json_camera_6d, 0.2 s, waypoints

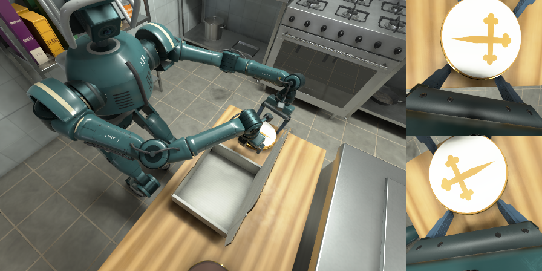R 185 29 767, 19 35 92, 71 60 -37, 101. L 287 -50 831, -27 72 63, -71 -60 38, 101. Base. Camera 1458, 5 -57 -82
{"right": {"position": [0.185, 0.029, 0.767], "rotation": [0.677, -0.724, 0.130, 0.710, 0.597, -0.374], "gripper": 0.101}, "left": {"position": [0.287, -0.050, 0.831], "rotation": [-0.654, 0.343, -0.674, -0.705, -0.599, 0.379], "gripper": 0.101}, "base": [0.000, 0.000, 0.000]}

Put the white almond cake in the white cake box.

{"right": {"position": [0.186, 0.020, 0.758], "rotation": [0.671, -0.731, 0.124, 0.714, 0.593, -0.372], "gripper": 0.101}, "left": {"position": [0.286, -0.055, 0.819], "rotation": [-0.654, 0.335, -0.678, -0.703, -0.600, 0.382], "gripper": 0.101}, "base": [0.000, 0.000, 0.000]}
